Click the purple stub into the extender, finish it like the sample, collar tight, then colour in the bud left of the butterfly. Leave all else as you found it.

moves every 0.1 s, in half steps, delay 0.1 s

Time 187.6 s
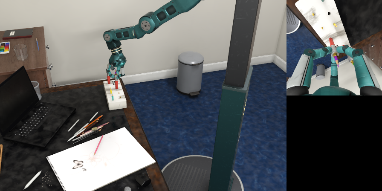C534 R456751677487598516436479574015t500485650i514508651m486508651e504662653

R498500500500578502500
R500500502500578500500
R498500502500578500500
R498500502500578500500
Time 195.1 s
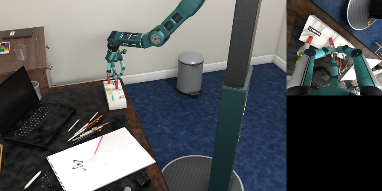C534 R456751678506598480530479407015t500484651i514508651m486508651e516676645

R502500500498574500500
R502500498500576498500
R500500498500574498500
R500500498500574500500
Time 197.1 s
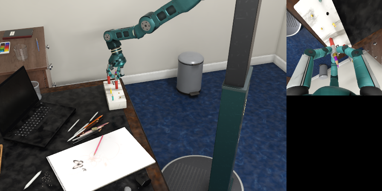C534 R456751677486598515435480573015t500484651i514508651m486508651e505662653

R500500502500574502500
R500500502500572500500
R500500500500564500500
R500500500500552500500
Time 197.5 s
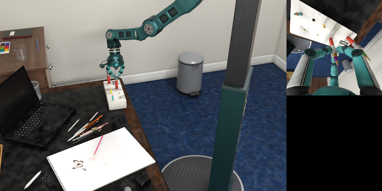C534 R456751677498598520490480597015t500484651i514508651m486508651e509666653

R500500500500530500500
hold
hold
hold
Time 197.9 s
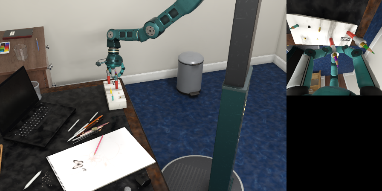C534 R456751677503598520515480597015t500484651i514508651m486508651e510668652

hold
R500500502
R500500502502500500500
hold
R502500502
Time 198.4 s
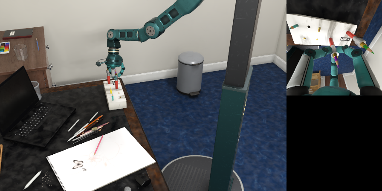C534 R456751677503598520514479597015t500484651i514508651m486508651e511668652

hold
hold
hold
R500500502500520500500
R500500502500540500500
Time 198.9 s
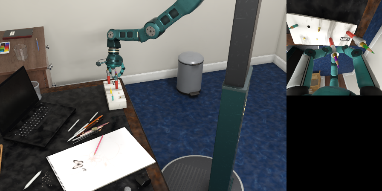C534 R456751677503598520516479597015t500484651i514508651m486508651e511669652

R500500502500556500500
R498500502500566500500
R500500502500568500500
R500500502500568500500
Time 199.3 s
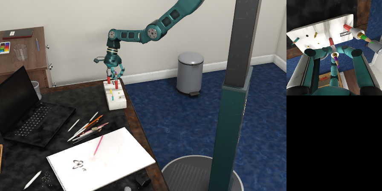C534 R456751678512598517555480581015t500484651i514508651m486508651e513671651

R500500502502570500500
R500500502502570500500
R500500500500568500500
R500500500500566500500
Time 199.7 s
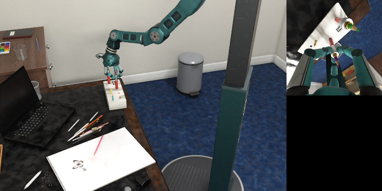C534 R456751678518598509588480542015t500484651i514508651m486508651e516674649

R502500502500560500500
R502500502500548498500
R502500500502528498500
hold
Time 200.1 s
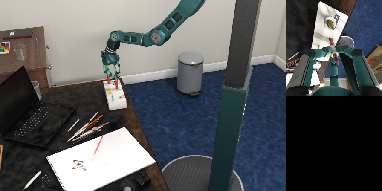C534 R456751678521598500598479504015t500484651i514508651m486508651e517676647

hold
hold
R502500500500516500500
R502500500500534500500
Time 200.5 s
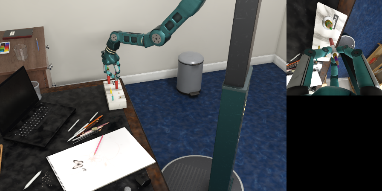C534 R456752678520598501598480503015t500484651i514508651m486508651e518676647

R502500502500540500500
R502500500500536500500t500521488i471484478m529484478
R502500500500522500500
R502500500500508498500
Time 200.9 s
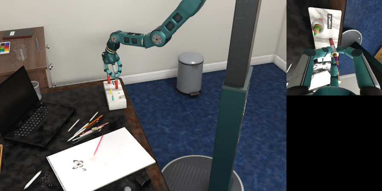C534 R456752678519598495595480476015t500484651i513508651m486508651e518677646

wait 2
Rt500517492i477488485m523488485
Rt500506498i492496496m508495496
Rt500499500i501500500m499500500
hold
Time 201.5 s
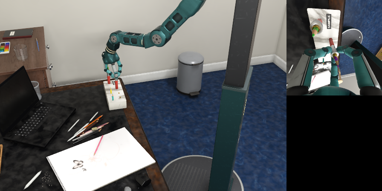C534 R456751678520598495594480474016t500483652i514508652m486508651e518677646

Rt500499499i501501500m499501500
Rt500498499i502501499m499501499
Rt500495500i506503500m495503500
Rt500492500i507504500m494504500
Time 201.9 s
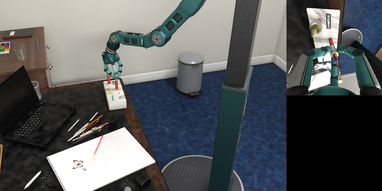C534 R456752678520598495594479474020t500481651i516509652m484509652e518677646

Rt500493501i506503501
Rt500497501m497502501
hold
R498500500500498500500
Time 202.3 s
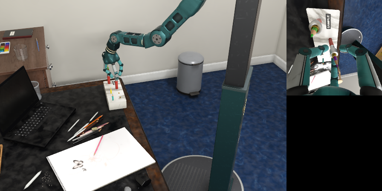C534 R456752678520598495594479474035t500473652i522513652m478513652e518677646

R500500500500492500500
R500500500500476500500
R500500498500460500500
R500500498500442500500
